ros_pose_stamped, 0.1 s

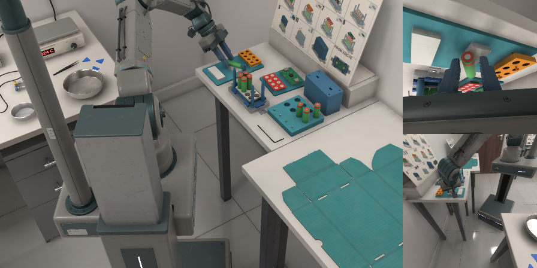R 615 -227 834, -29 -51 -81, 87 -49 1, 28. Base. Camera -835 -232 1899, 71 6 -70, 2 -100 -6
pose: {position: {x: 0.6151, y: -0.2274, z: 0.8339}, orientation: {x: 0.822, y: 0.478, z: -0.266, w: 0.158}}
gripper: {position: 0.0276}
base: {forward: 0.0000, left: 0.0000, turn_left: 0.000}

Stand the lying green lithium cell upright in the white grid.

pose: {position: {x: 0.6169, y: -0.2240, z: 0.8338}, orientation: {x: 0.805, y: 0.469, z: -0.313, w: 0.185}}
